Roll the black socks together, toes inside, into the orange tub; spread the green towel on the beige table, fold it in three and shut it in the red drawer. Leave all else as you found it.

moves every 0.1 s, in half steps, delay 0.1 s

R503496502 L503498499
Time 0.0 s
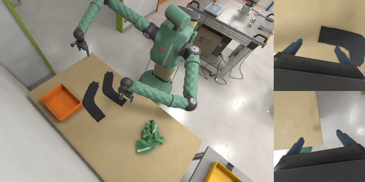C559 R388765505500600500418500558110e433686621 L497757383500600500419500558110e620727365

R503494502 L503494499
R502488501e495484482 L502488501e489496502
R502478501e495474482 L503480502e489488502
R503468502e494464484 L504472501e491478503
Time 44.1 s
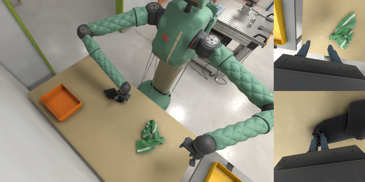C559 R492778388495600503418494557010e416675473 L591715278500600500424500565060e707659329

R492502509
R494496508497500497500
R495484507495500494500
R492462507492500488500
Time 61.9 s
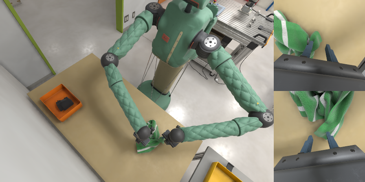C559 R529764298504600496574494433046e468674409 L576764301496600505566506425042e698674325

R498506504500498500500 L498506501
R494520505 L497520500
R488538508 L495538497
R485550507499500498500e517536496 L495550497
R490552506 L496552498501500502500
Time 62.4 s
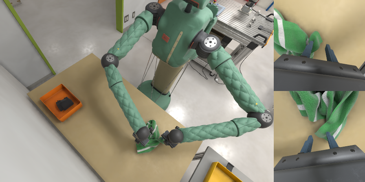C559 R528767299504600496574494433046e468677410 L576767301496600505566506425042e696676324

R495542504 L497542500
R500526503 L498526504
R503512503500500500488 L500516506499500498489
R504504499 L498514507499500498500
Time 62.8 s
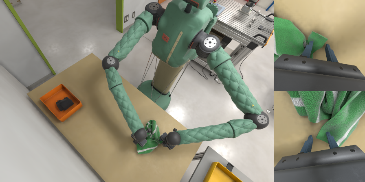C559 R527778299505600495574493433046e469682410 L575777300495600506565508425042e694679324

R505502496500500500476 L497514508499500498479
R506502495 L497514508
R508500493500500500490 L497514508499500496490
R509500492500500500490 L495514512
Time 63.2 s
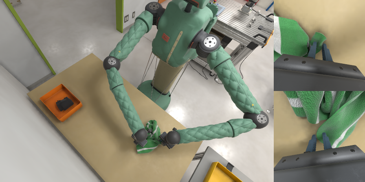C559 R528779299505600495574493433022e471683409 L574777301494600505565508425019e694680324

R508500493501500502494 L496514511500500497495
R509500495500500500494 L495514512499500498495
R507500496500500500500 L496514511
L496514511500500497500
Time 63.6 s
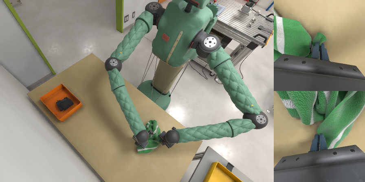C559 R530778297505600496574493433004e474684408 L573777302494600505565508425005e693680323

R501500502
L499514508500500497490
hold
hold
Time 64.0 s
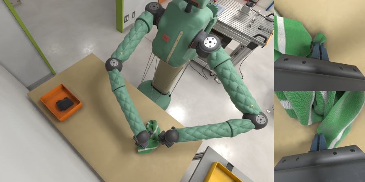C559 R530778296505600496574493433004e474684407 L572777303494600504565507425005e693681323

R500486503 L501502507
R500470503 L501484507
R497444503e502474493 L498456507e495486494
R493420504498502501500e495460494 L494426505500502500500
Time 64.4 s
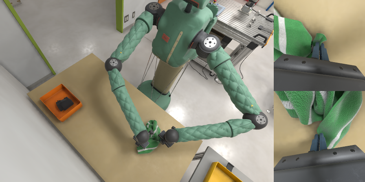C559 R530776296505600496574493433004e474683408 L572776303495600505566507425004e693680323

R481406509498508501500e484456503 L482408500498508501500
R467406510498514501500e480460507 L469406495494512502500
R448404510497520503500e472454511 L453402488493518504500
R441410511497522503500e471454515 L444406485491522505500
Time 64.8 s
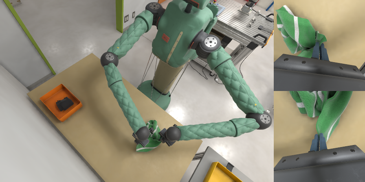C559 R527761297504600495572493431004e467671410 L570762302494600504563507422004e693674322

R437410510495526504500e470456518 L442410484491524505500
R434406509494530502500e470450518 L439406481491526505500
R437410512494530502500e473454518 L442408484490528503500
R437408512494532502500 L442408484488528505500
